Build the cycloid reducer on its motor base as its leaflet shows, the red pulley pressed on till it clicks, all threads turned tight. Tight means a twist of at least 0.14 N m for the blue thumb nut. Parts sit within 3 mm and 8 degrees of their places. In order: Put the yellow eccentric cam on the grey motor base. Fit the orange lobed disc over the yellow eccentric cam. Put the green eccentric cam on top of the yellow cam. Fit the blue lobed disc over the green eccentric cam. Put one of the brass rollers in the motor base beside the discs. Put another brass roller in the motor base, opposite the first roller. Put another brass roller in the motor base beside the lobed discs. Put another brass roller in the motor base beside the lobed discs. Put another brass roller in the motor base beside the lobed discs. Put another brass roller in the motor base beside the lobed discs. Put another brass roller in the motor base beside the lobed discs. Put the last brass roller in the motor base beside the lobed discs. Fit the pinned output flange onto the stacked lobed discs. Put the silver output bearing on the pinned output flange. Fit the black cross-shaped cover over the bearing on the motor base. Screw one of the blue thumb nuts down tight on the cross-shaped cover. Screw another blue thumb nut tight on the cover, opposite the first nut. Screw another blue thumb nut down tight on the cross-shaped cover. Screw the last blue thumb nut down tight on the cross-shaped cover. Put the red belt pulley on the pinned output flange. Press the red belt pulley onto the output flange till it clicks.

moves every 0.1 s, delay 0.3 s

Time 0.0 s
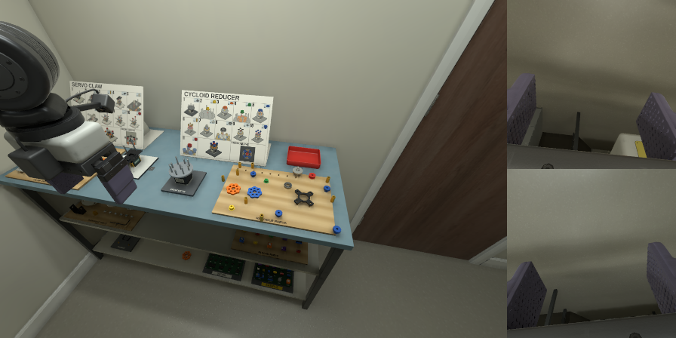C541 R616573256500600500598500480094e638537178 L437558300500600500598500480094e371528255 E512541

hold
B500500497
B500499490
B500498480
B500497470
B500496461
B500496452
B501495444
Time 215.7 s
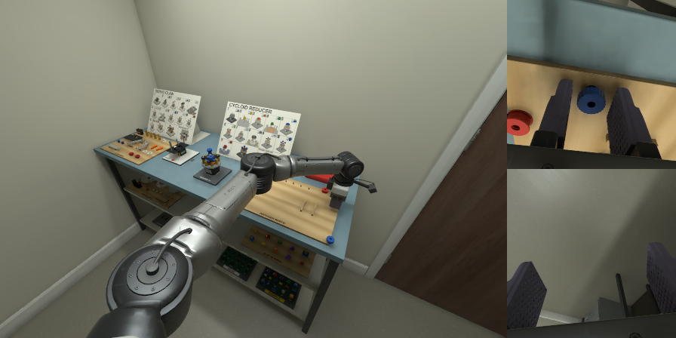C535 R566574129500600500511500401094e499540084 L582639390500600500452500412035e503586370 E584535

L500500500
hold
hold
hold
hold
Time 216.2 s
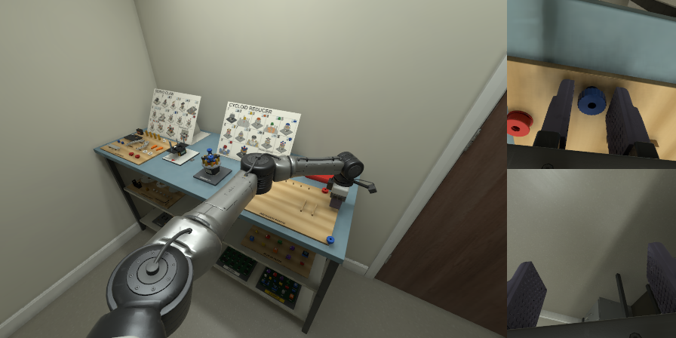C535 R566574129500600500511500401094e499540084 L582639390500600500452500412028e503586370 E584535

L500500500500500500493
L500500500500500500504
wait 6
L499488500500497500500
L496476502500492500500
L485468508500482500500
L471467514500471500500
L457474520500462500500e461487515
L449483524500455500500e454488514
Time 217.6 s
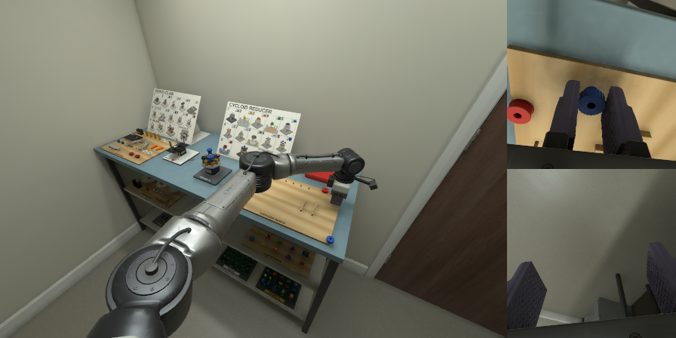C535 R566574129500600500511500401094e499540084 L580632391500600500460500408024e499583371 E584535

L447489525499450500500
L448491524499447500500
L450492523500446500500
L452493522500445500500
L454493521499445500500
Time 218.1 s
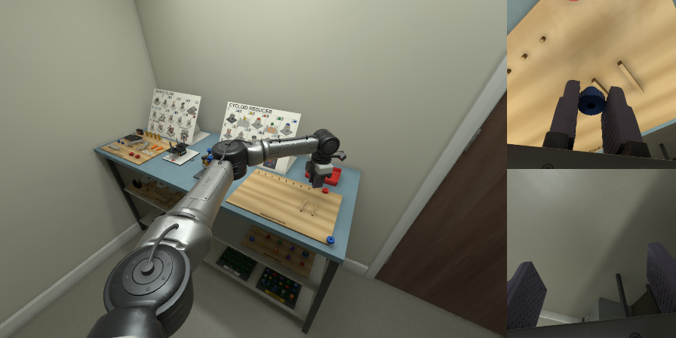C535 R566574129500600500511500401094e499540084 L558621401501600500530500405024e480578377 E584535

L456493521499445500500
L456492521500445501500
L457493521500446501500
L456493521500446500500e471498497
L456493521500446500500e472500495
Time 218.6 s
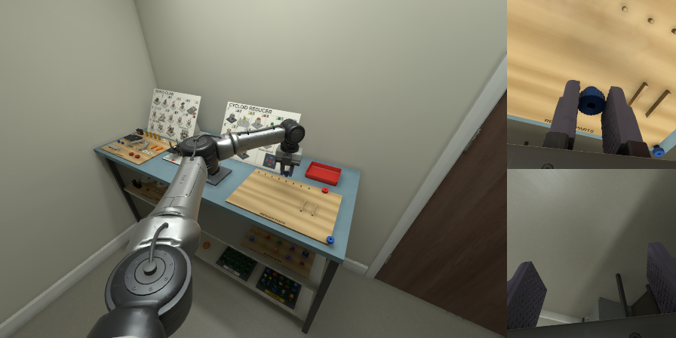C535 R566575129500600500511500401094e499540084 L532617414501600500597499478024e458575378 E584535

L455493521500446500500
L455493521500446500500
L454492522500445500500
L452492523500446500500
L449492524500446500500
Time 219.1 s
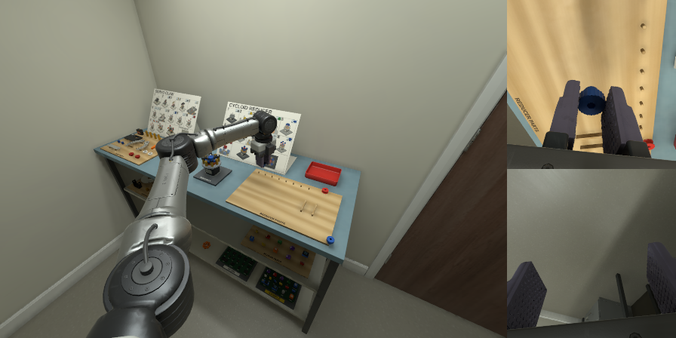C535 R566575129500600500511500401094e499540084 L505613426500600500562500579024e440573375 E584535

L447491524500447501500e485500495
L446491525501451501500
L448493525501457500500
L454498522500466500500
L464503517500476501500
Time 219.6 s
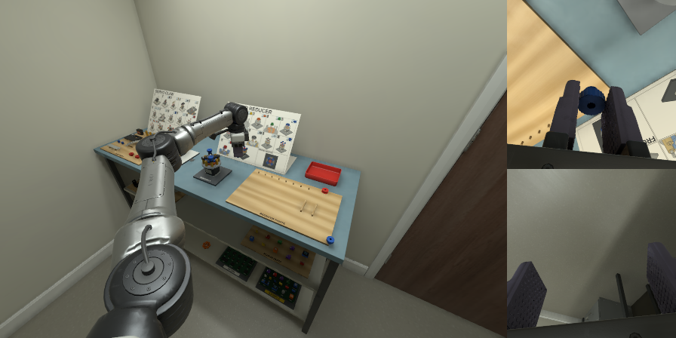C535 R566575129500600500511500401094e499540084 L480609438500600499474501596024e432572372 E584535

L480510510501487501500
L493514504501495500500
L500510500500499500500
hold
L501500500500500500500
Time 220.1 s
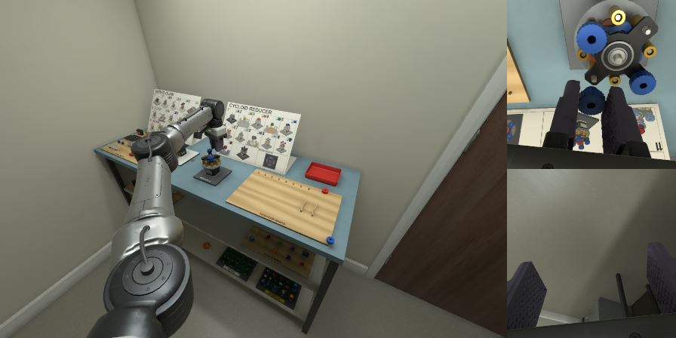C535 R566575129500600500511500401094e499540084 L458610448500600500426500567024e430573371 E584535

hold
L500501500500500500505
L500504500
L500506501500504500500
L500505501500525500500
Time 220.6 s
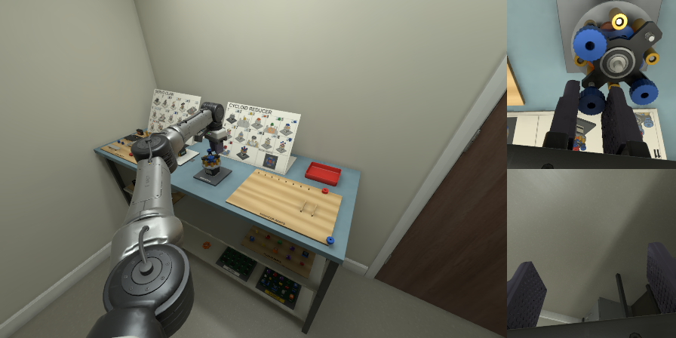C535 R566575129500600500511500401094e499540084 L458612448500600500425500566024e430573371 E584535

L500503500500547500500
L500501500500556500500
L500501500500558500500
L500501501500559500500
L500501501500559500500
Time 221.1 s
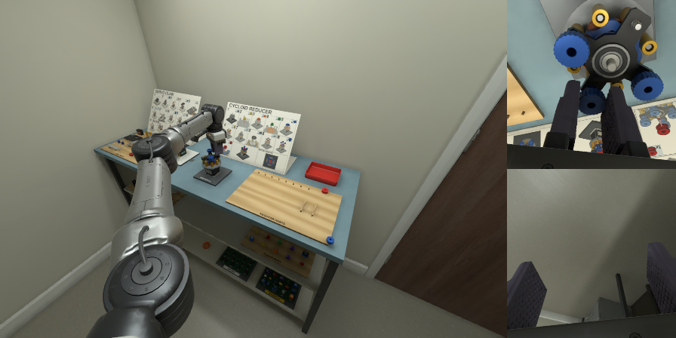C535 R566575129500600500511500401094e499540084 L458614448500600500454500589023e430573372 E584535

L500501501500559500500
L500500501500558500500
L500500501500559500500e501503500
L500500501500559500500
L501500501500558500500
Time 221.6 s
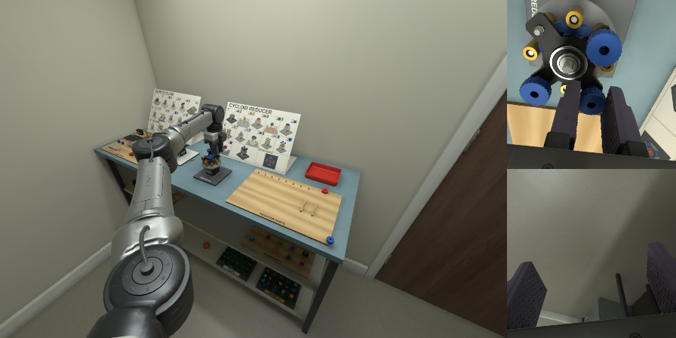C535 R566575129500600500511500401094e499540084 L458614448500600500559500581023e430573372 E584535

L501500501500558500500
L501500501500559500500
L501500501500559500500
L501500501500559500500
L501500501500559499500
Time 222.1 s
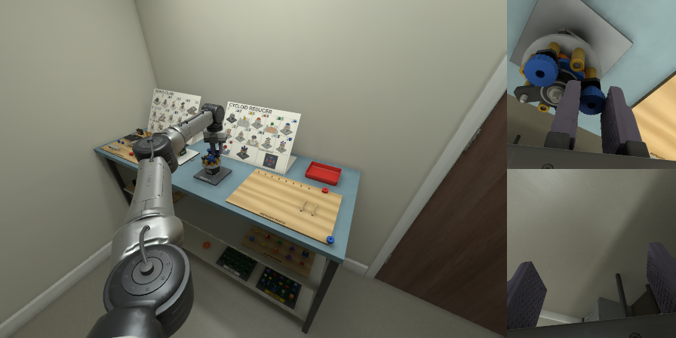C535 R566575129500600500511500401094e499540084 L459614448500600500596500473023e431573372 E584535

L501500500500559499500
L501500500501559500500
L501500500500559500500
L501500500500558500500
L501500500500559500500
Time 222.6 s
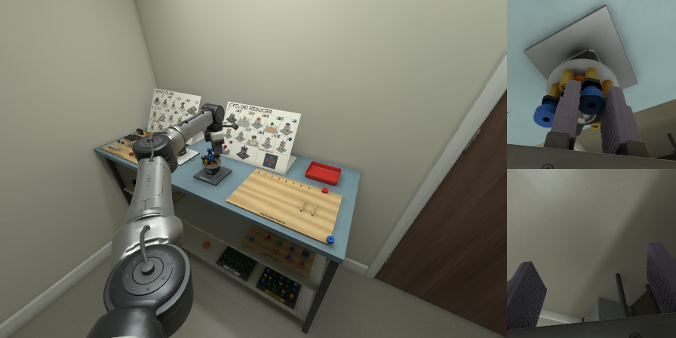C535 R566575129500600500511500401094e499540084 L459614448500600500518500402023e430572372 E584535

L501500500500559500500e500504500
L501500499500558500500
L500500499500558499500
L500500499500559499500
L500500500500555500500
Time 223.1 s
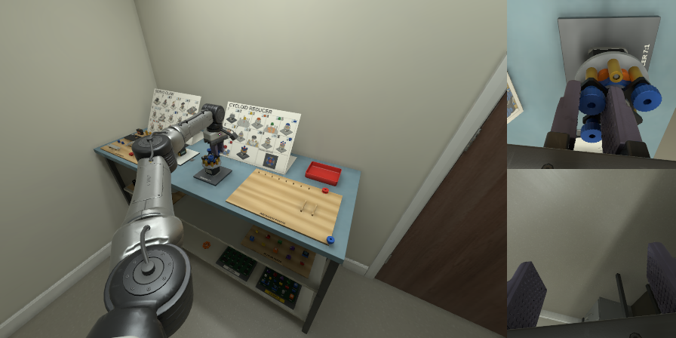C535 R566575129500600500511500401094e499540084 L459614448500600500427500432023e430573372 E584535

L500500500500534500500
L500500500500512500500
hold
hold
L500500500500500500510
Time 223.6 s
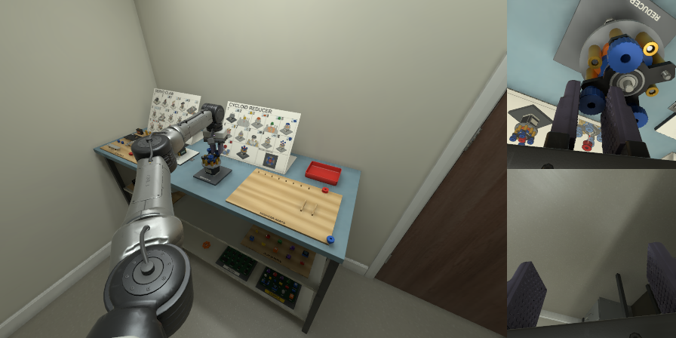C535 R566574129500600500511500401094e499539084 L458613448500600500402500522023e430572372 E584535

L500500500500500500506
hold
hold
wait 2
L500500500500496500500
L500500500500475500500
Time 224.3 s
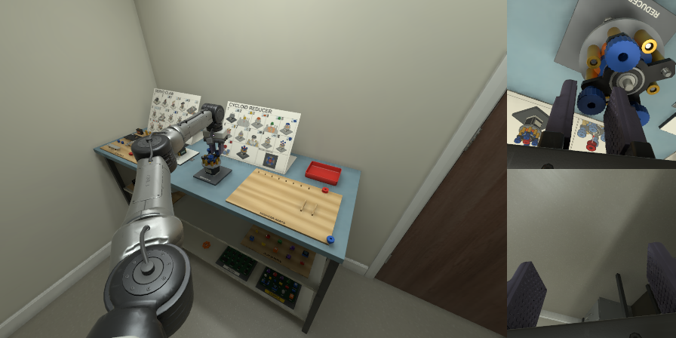C535 R566574129500600500511500401094e499539084 L458613448500600500402500522029e430572372 E584535

L501500500500453500500
L501500501500443500500
L500500501500441500500
L500500500500441500500
L500500500500441500500
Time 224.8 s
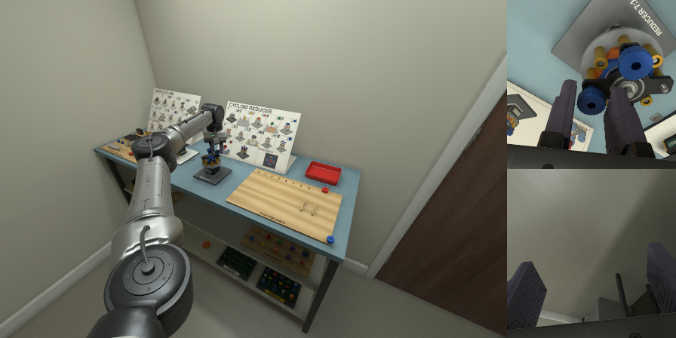C535 R566574129500600500511500401094e499539084 L459613448500600500401500486029e430572372 E584535

L500500500500441500500
L500500500500440500500e499503499
L500500500500440500500
L500500500500441500500
L500500500500441500500
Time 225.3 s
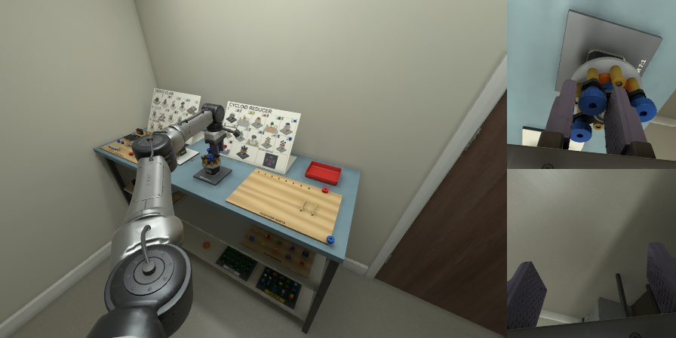C535 R566574129500600500511500401094e499539084 L459613448500600500469500405029e431572372 E584535

L500499500500441500500
L500500500500441500500
L500500500500441500500
L500500500500441500500
L500500500500441499500
